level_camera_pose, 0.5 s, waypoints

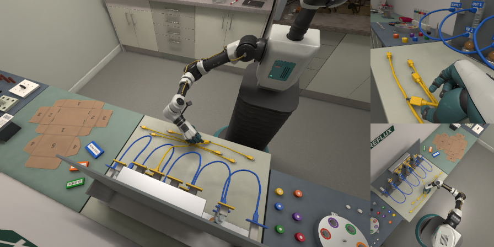R 56 808 459, 60 80 -7, 28 -29 -91, 15, tips 15 26 124, 15 68 125, 6 43 74, -10 40 66, -21 39 60. Base. Camera 1679, -3 82 57, 100 4 0
R514702365560580493528471409015t500500500i500500500m500500500r500500500l500500500 B500500500

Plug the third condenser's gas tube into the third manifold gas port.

R520709365561579491534464413015t499500501i500499500
